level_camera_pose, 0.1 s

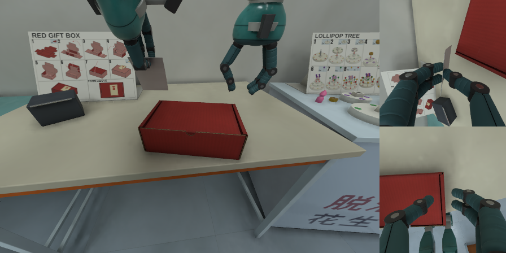R 130 96 315, 1 99 11, 99 1 -12, 30, tips 0 -24 146, 12 23 146, -12 23 147. L -98 40 320, -5 71 70, 5 70 -71, 0, tips 0 7 144, 12 -5 146, -12 -6 146. Base. Head 0 35. Camera 243, 0 57 82, 100 0 0
R533524329501599511599501488030t500500500i500500500m500500500 L476510330495571570505570429000t500500500i500500500m500500500 B500500500 E500500

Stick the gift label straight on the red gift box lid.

L490512327503571570498570429000t500494497i500508497m500506497
